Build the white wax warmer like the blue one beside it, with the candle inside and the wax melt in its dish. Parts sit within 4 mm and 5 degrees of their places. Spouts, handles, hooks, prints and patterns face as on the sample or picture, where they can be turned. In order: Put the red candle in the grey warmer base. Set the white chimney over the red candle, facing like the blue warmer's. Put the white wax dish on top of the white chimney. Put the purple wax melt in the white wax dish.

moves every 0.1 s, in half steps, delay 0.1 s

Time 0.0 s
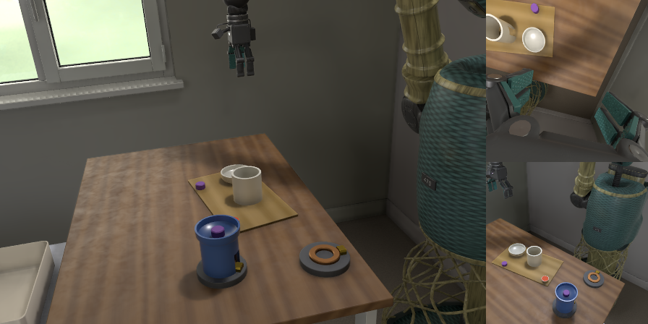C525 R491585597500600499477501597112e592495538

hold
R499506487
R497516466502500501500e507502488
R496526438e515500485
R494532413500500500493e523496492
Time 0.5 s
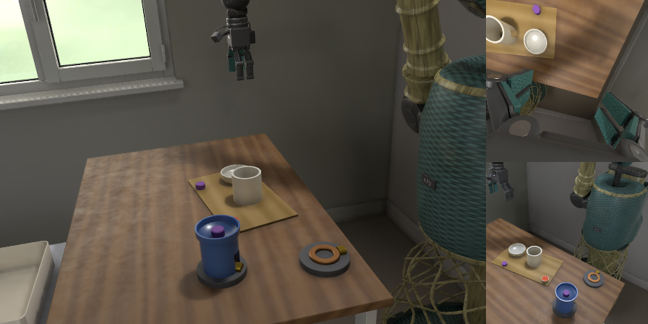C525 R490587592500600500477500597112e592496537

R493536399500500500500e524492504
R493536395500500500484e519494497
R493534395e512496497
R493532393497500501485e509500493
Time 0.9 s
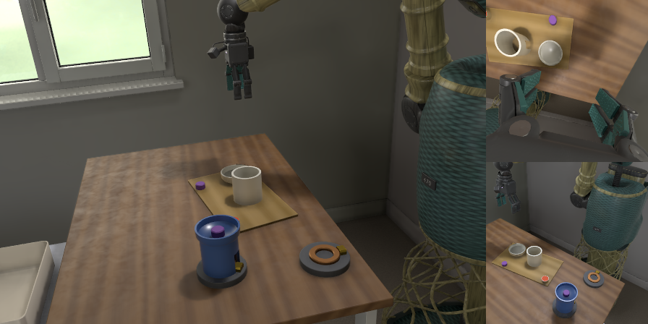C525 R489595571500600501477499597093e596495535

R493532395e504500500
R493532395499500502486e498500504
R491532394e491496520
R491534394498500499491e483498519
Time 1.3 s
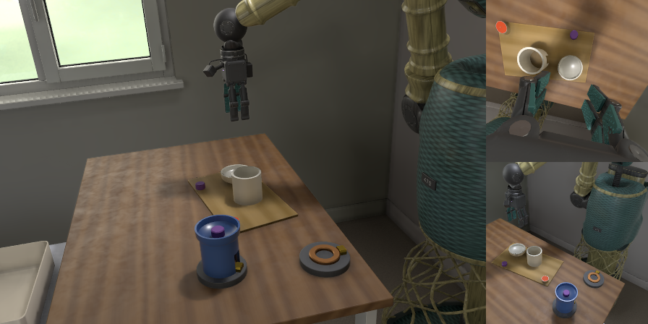C525 R488602548500600501477499597069e597495534

R492536397e475500524
R492538397e471504518
R492540397497500501497e467508506
R492544397e461512501
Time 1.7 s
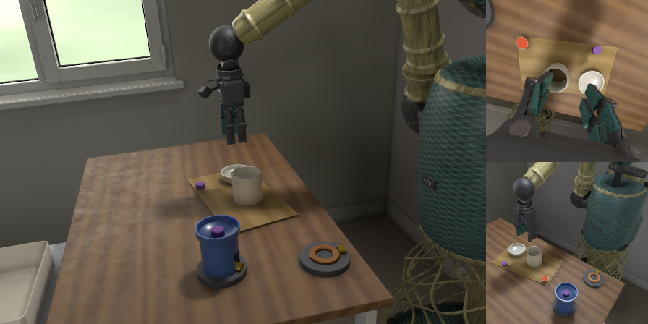C525 R486610525500600501477499597057e593496537

R493548399e452514506
R491554403e450520494
R492560407e446526490
R494568413e446530484
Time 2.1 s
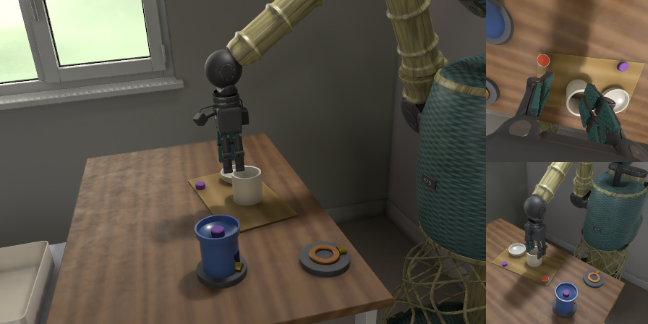C525 R484621504500600500477500597057e583499536

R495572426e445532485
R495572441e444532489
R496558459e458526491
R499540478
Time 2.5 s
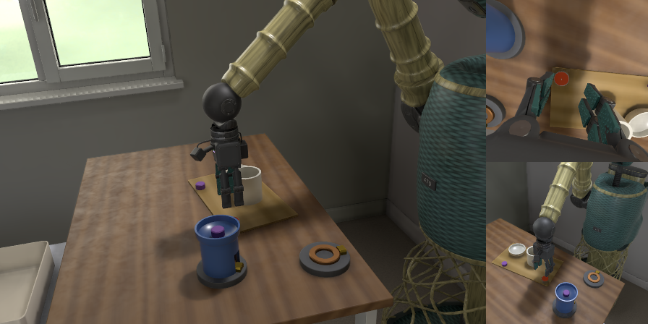C525 R483637488500600500477500597057e569508531

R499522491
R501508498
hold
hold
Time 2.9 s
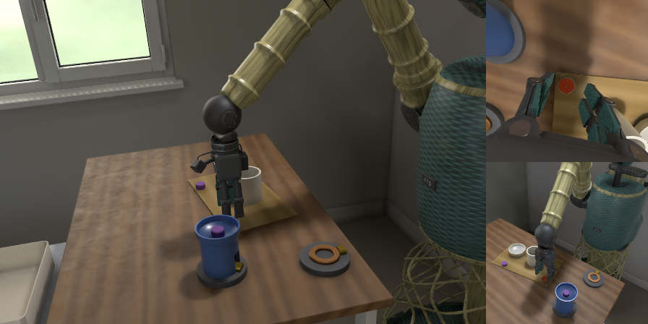C525 R483640487500600500477500597057e568509530

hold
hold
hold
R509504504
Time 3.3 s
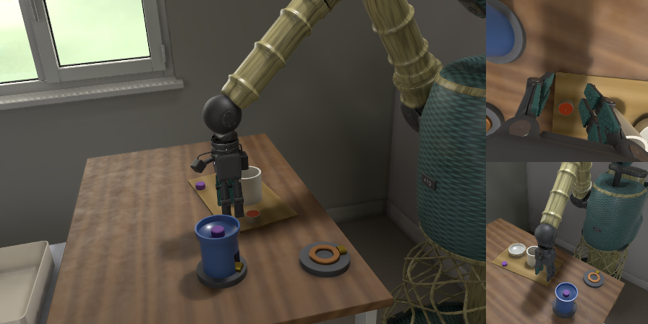C525 R483640487500600500477500597057e568509530

R520508509
R531514513
R534520517
R527528514
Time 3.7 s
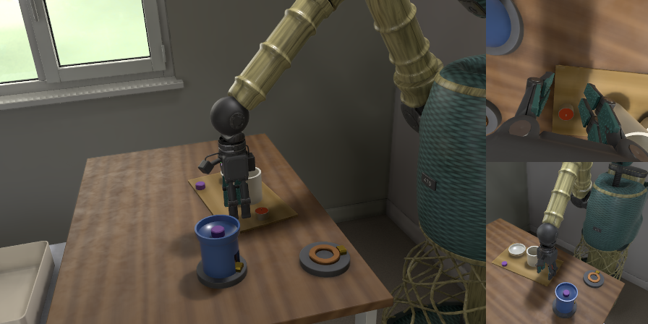C525 R488642489500600500477500597057e570507531

R517530507
R508526501
R502518501
R500508500
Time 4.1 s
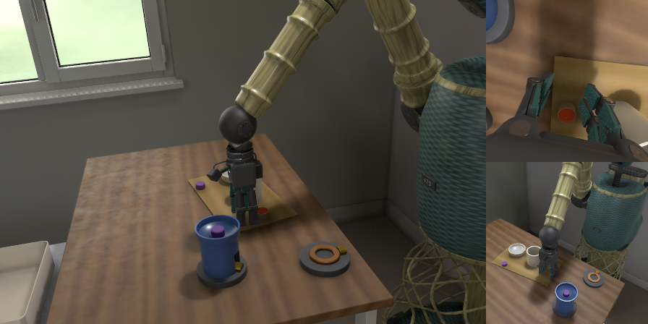C525 R491648490500600500477500597057e569508530

hold
R500500500500498500474
hold
R500500500500500500500
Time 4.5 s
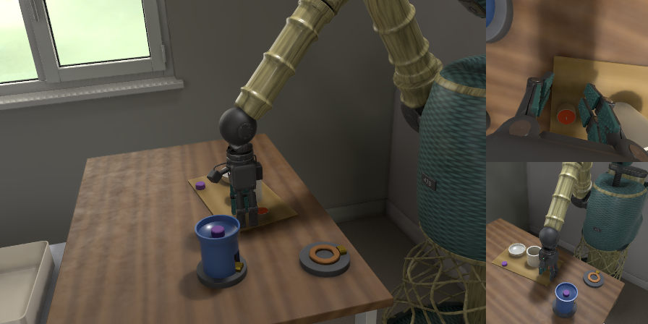C525 R491649490500600500477500597051e569508530

hold
hold
hold
R500490500
R502478501500500500515
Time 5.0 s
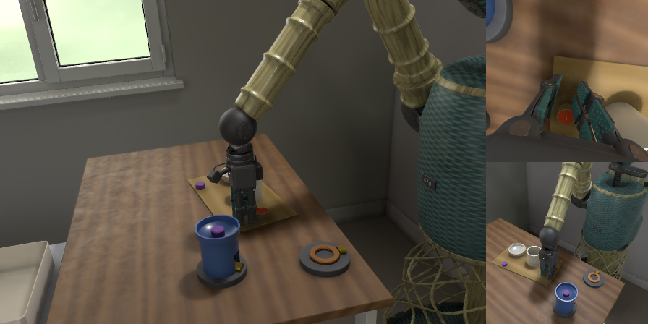C525 R491649490500600500477500597031e569508530

R517468507
R532466516500500500522
R543472523
R546482524
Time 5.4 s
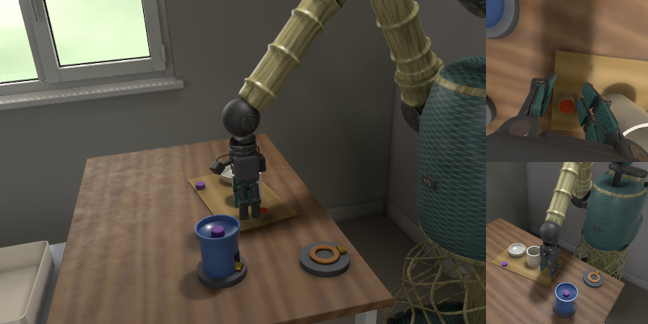C525 R495642493500600500477500597057e576503534

R535494519
R521502511
hold
R502502501
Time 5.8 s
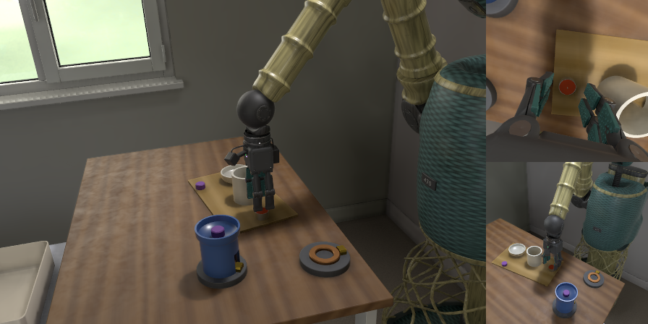C525 R502641496500600500477500597057e580501536

hold
hold
R499510502
R499520502
R500528500
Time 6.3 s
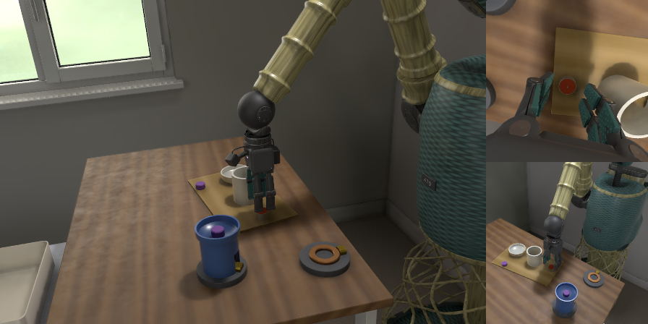C525 R502643496500600500477500597057e579501535

R500532500
R502526501
R500516500
hold
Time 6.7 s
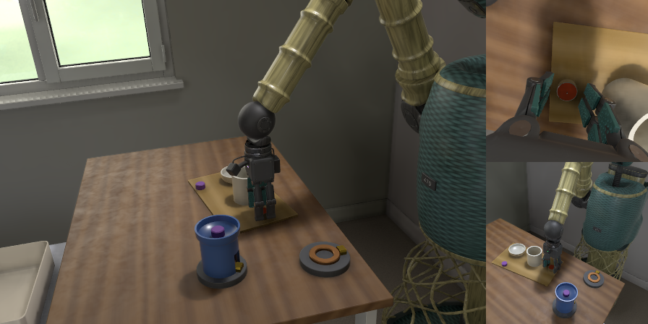C525 R502648496500600500477500597057e576503534

hold
R500500500500500500474
hold
hold
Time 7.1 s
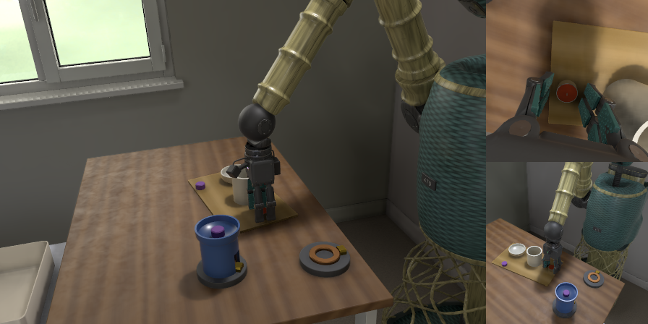C525 R502649496500600500477500597051e575504534

hold
R500500500500500500497
hold
hold
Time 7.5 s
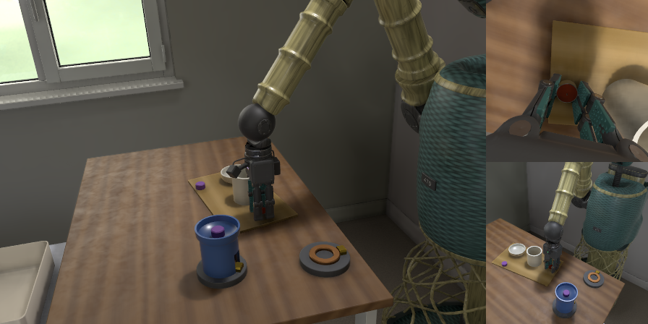C525 R502649496500600500477500597033e575504534

R501486498
R504472495
R518460479
R531456459500502500500e537482500
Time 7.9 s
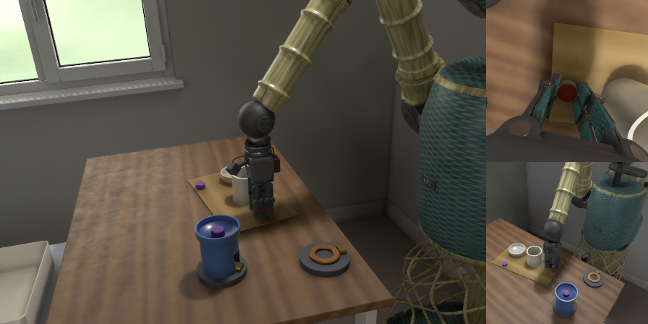C525 R502646496500600500477500597033e577502534

R544460438e524484515
R550468428500502500500e514488517
R554478423500502500500e509494510
R556484420500504500500e502498505
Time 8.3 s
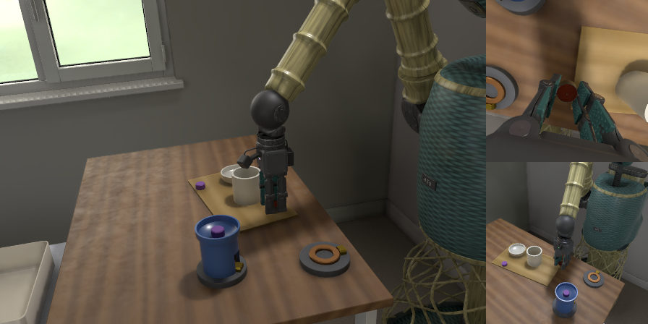C525 R511638484500600500478500598033e583499536

R556490420e488502508
R556494420498502499500e484506502
R555502421498502499500e482510492
R556510420e477514483
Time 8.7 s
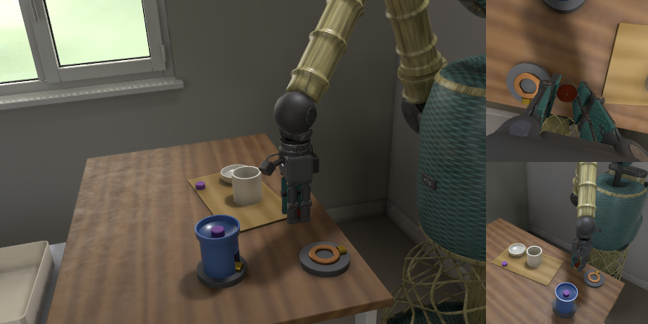C525 R524635465499600500480500598033e582500535

R550516430498502499500e476516481
R539520445e476518481
R526520463e474518489
R513516479e477514497
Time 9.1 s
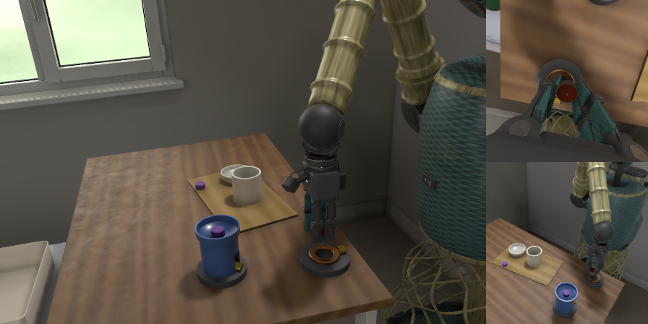C525 R534639451499600500482500598033e578503531

R506510492e485508500
hold
hold
hold
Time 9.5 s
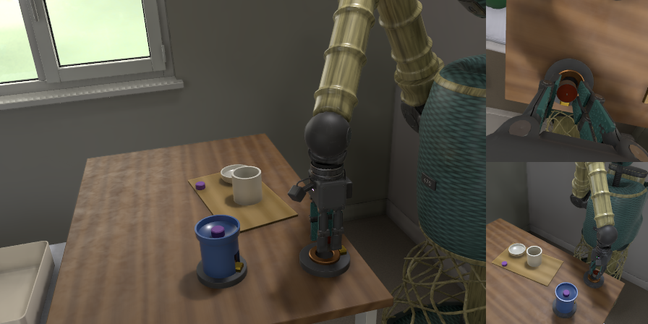C525 R535640449500600500482500598033e576504531

R498510504
R498520506
R498528504
R500530500
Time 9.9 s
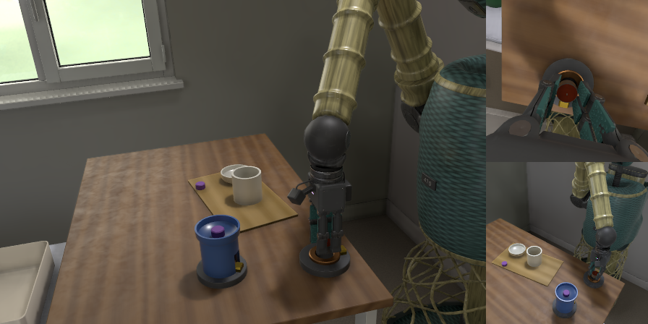C525 R535643450500600500482500598033e575505530

R500524500
R500512500
R500506500
hold
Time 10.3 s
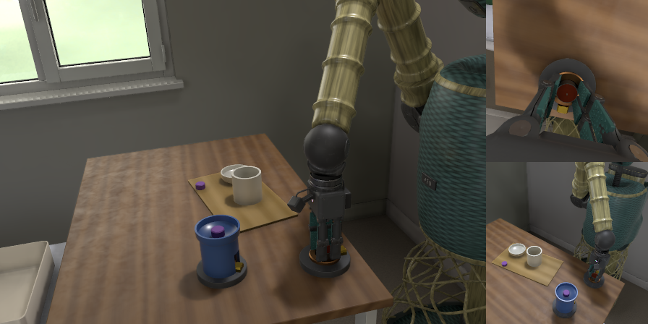C525 R535647450500600499482501598033e574506528

hold
R500506500502500501512
hold
hold
hold
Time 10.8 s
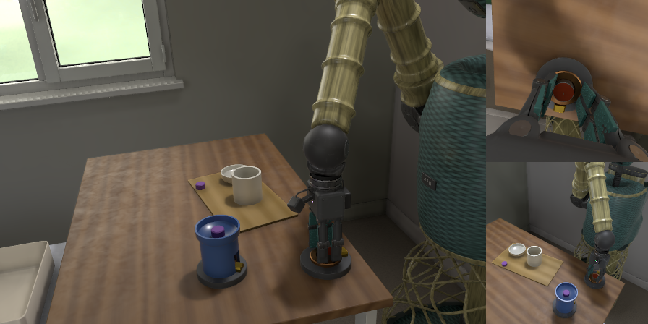C525 R535647450500600500482500598045e573507528

hold
hold
R500490500
R498476504
R488458523
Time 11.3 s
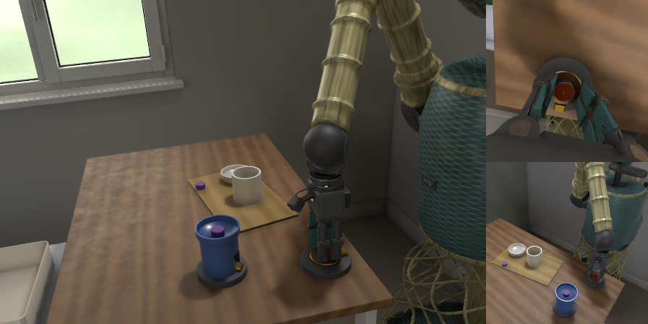C525 R535645450500600500482500598045e574506529

R474450545500500500508
R461454566
R453460580500498500524e487482581
R451466585e484486584
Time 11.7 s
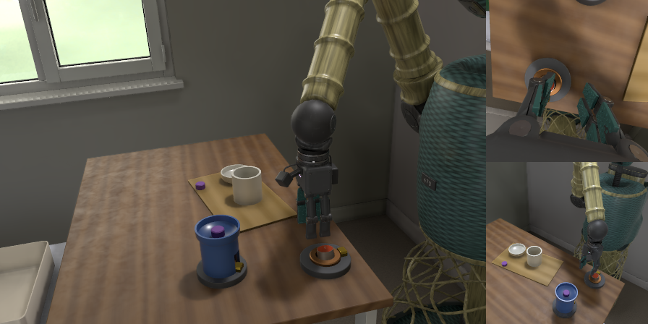C525 R528636461500600500481500598056e575502539

R450472587501498498524
R450476587
R449478589502498501520
R449482589
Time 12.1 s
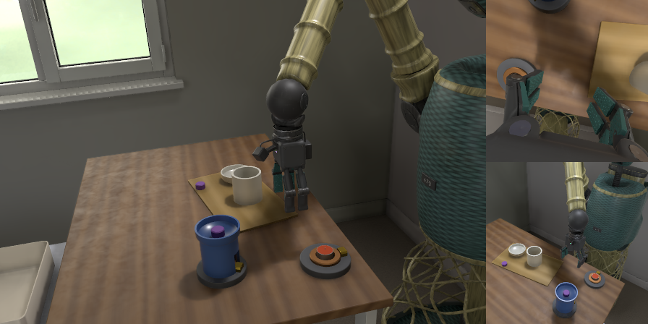C525 R517630480501600499480501598091e571500557

R450484587502498501506e488502573
R447488588
R446492590502498501500
R446494590
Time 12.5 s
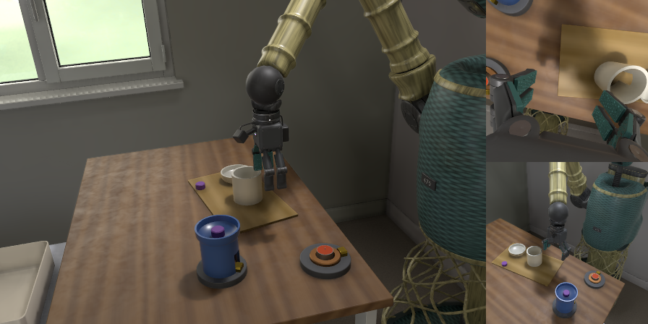C525 R506627499500600500479500598105e569500573

R450500587500498500500
R454508578e483514556
R461514566502498501500e482514542
R475516544
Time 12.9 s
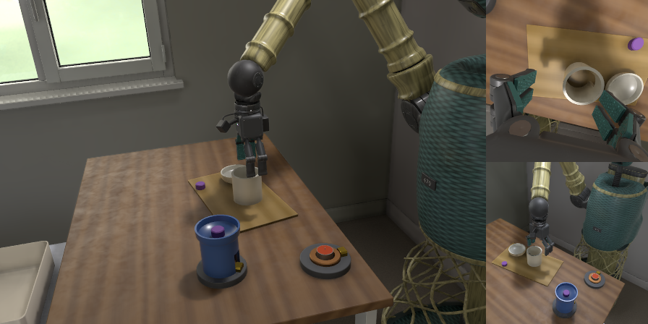C525 R496628518500600499477501597105e566502587

R486512522
R494506508
hold
hold
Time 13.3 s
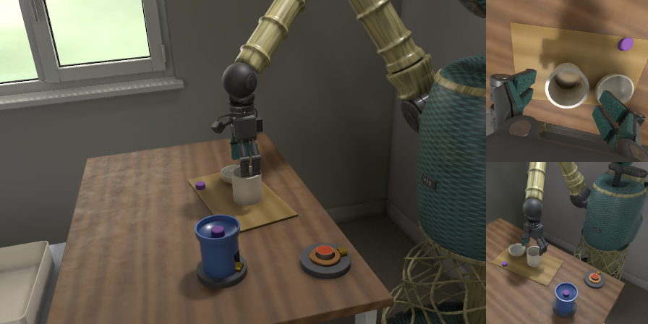C525 R493630522500600500477500597105e564504591

hold
hold
R500512500
R500524500
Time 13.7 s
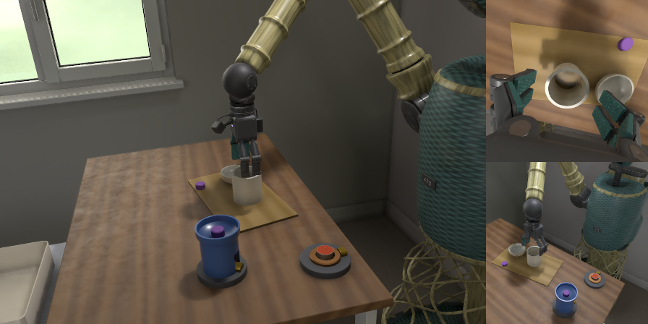C525 R493631522500600500477500597105e564504590

R500536500
R500540500
R501532498
R501520498
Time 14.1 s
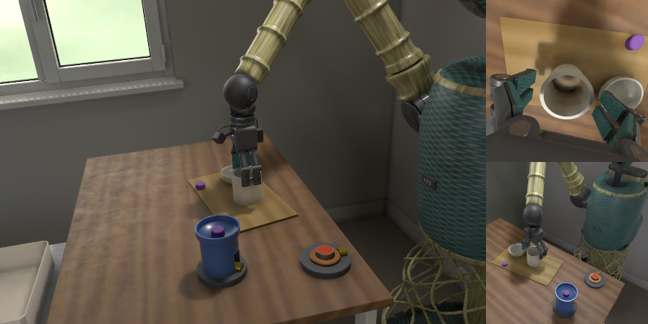C525 R493638522500600500477500597105e561505588

R500510500
R500504500
hold
R501500498500500500472
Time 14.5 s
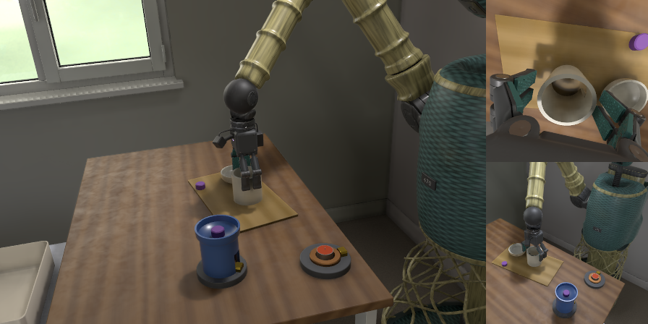C525 R493640522500600500477500597105e560506587

hold
hold
hold
hold
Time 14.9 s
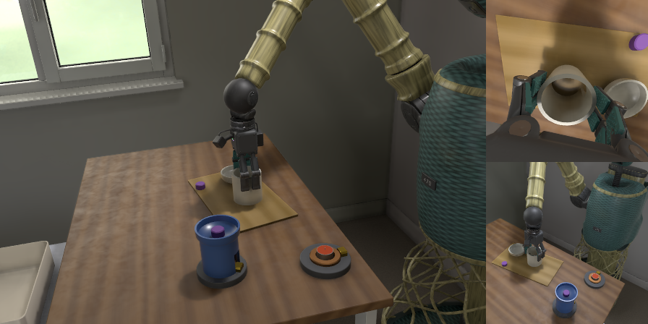C525 R493640522500600500477500597079e560506587

hold
R501484498500502500500
R506470492500508500500e516490504
R520458469500520500500
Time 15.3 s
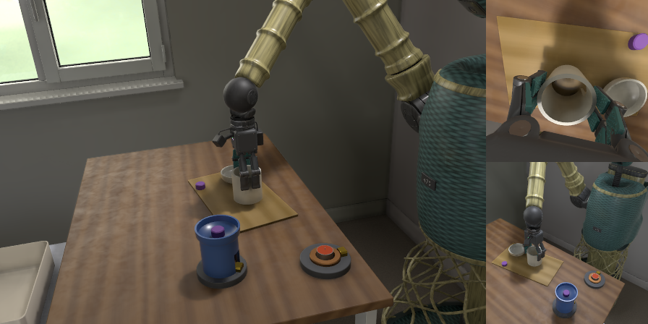C525 R493638522500600500478500598079e560506587

R532454444500532500500
R544458423500546500500
R550464413500558500500
R550472413499566502500e564472397
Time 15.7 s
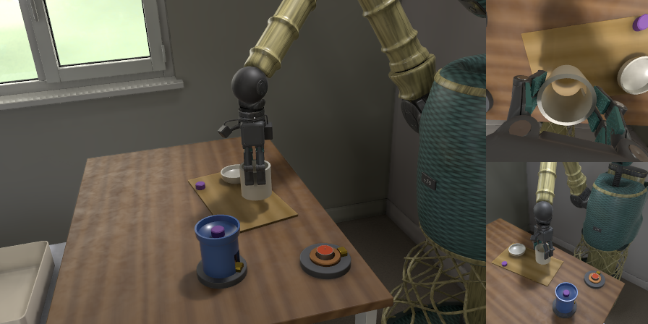C525 R500630509500600500506500600079e569500577

R550478413499570502500e566478396
R549484416500570500500
R546486417498572499500
R545488419498572499500e567498405
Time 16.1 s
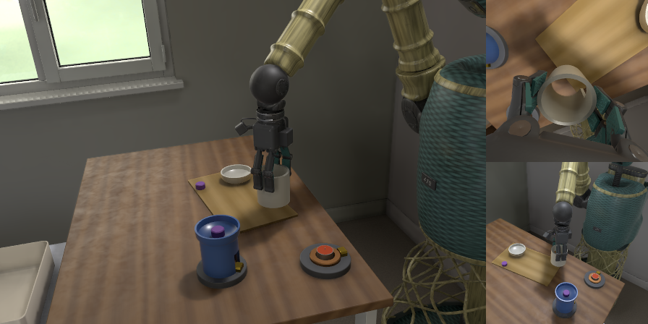C525 R511626491500600500555500583079e583495554

R547490420500570500500e547502431
R549494416499570502500e525504456
R550498413497570501500e512506466
R554502410498568499500e508510466
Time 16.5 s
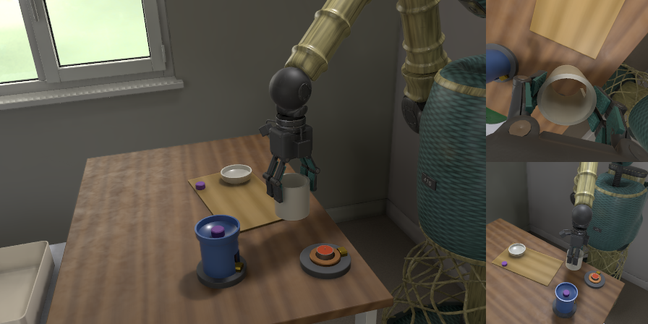C525 R523624470500600500593500538079e595495535

R554506410498562499500e502512466
R547512416498552499500e494512469
R540516432498540499500e487512475
R527516453498526499500e485510485
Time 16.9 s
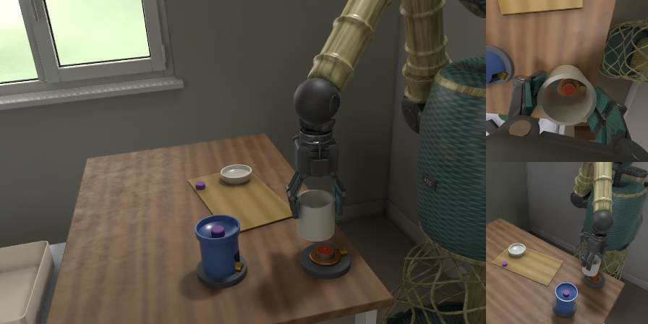C525 R532626454500600501600500502079e595497529

R516512472498512499500e485508494
R507506490500504500500e489504500
hold
R500498500
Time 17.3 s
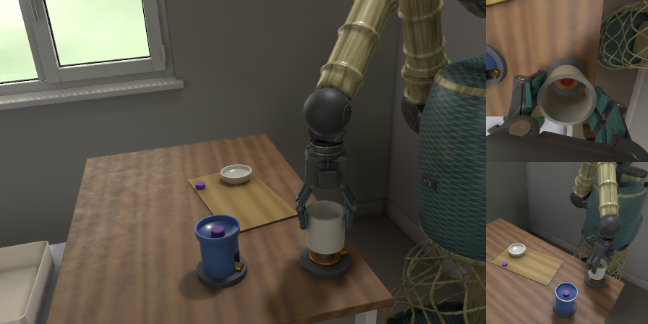C525 R535629449500600501600500493079e593499526

hold
R500500500
R501512498e482502507
R503524499e464508508
R501536498e467510501
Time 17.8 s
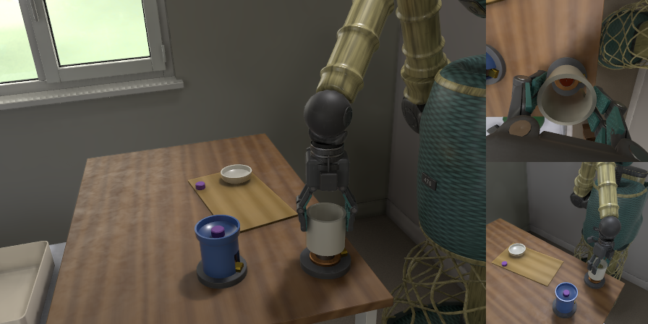C525 R535631449500600500600500493079e591500527

R500538500
R503526499
R502514501
R500504500497498501500
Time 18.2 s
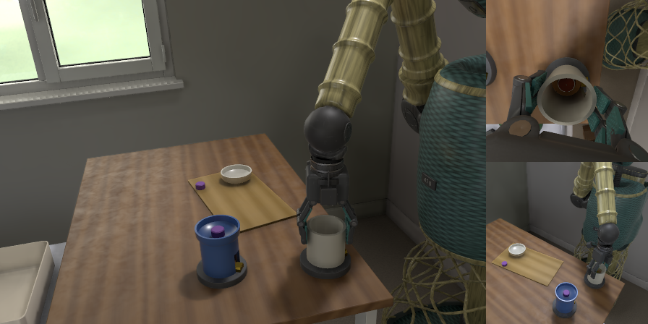C525 R535638449500600501600500493079e586502525

hold
R500498500500500500500
hold
hold
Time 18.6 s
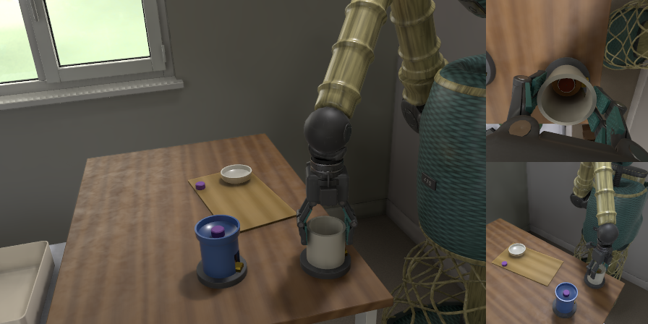C525 R535638449500600500600500493079e585502525

R500500500500500500520
hold
hold
hold
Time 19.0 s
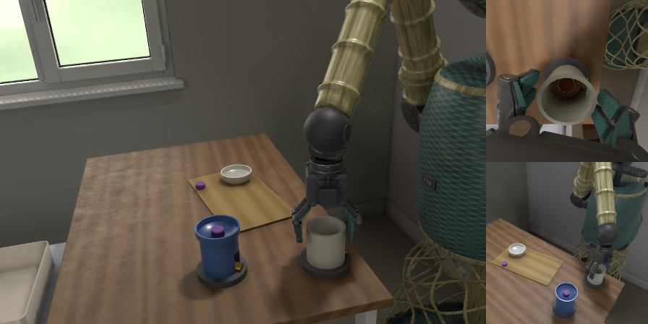C525 R535638449500600500600500493099e585502525

hold
hold
R500486500
R499470502
R494456515
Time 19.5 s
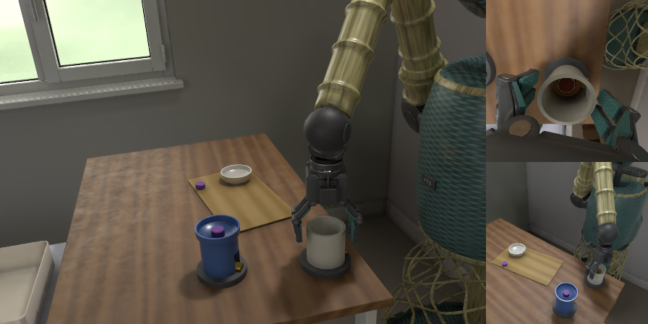C525 R535636449500600500600500493099e586501527

R486452533
R471462557e498482556
R460476579e488484564
R455490590e483488566
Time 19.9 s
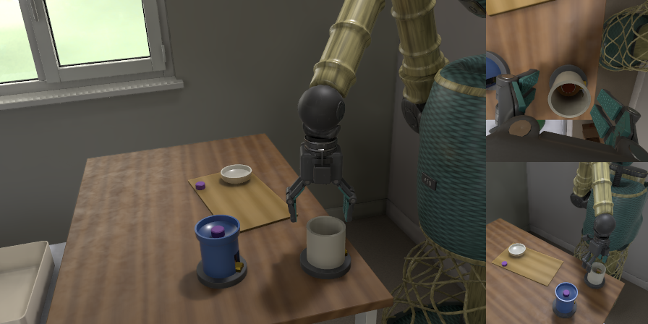C525 R532628456500600500600500493099e587498534

R456496594502500501504e483490566
R455498596e481492564
R453500595500500500505
R452504597
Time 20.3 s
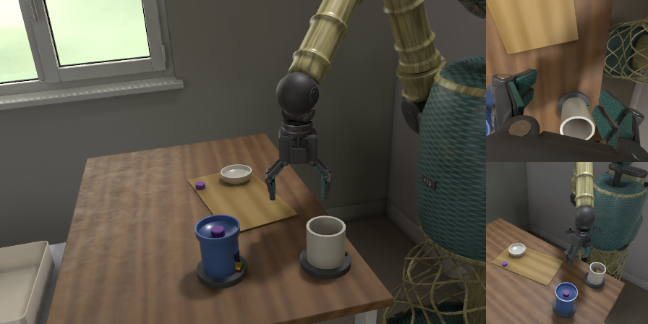C525 R522626475500600500600500494103e583496549

R453506595e482500558
R454508593502500501503e480502557
R453510595502500501505e480504557
R453512595e481506555
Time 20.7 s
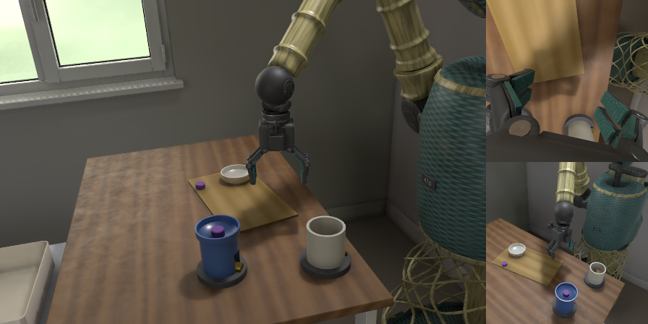C525 R512628496500600499600500494110e579496563

R454512593e481508555
R454514593e479508554
R454516593e480510552
R454518591e479512550
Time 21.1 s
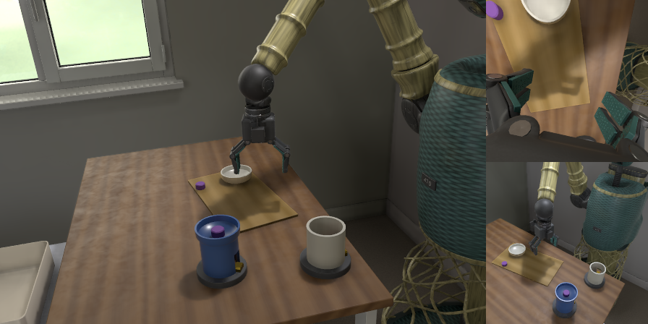C525 R502631517500600499600500494111e574497577

R454520591e479516550
R454524591e477518549
R457530590e474520545
R461532581e473520538
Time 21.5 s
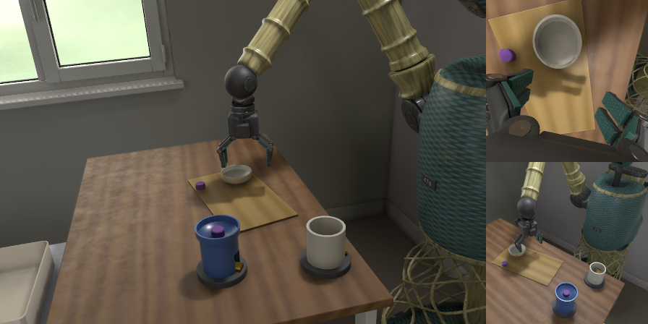C525 R492635537500600499600500494111e569501589

R465532566e475520528
R477526544e480516517
R487518525e486510507
R496508509502500501500e494504499
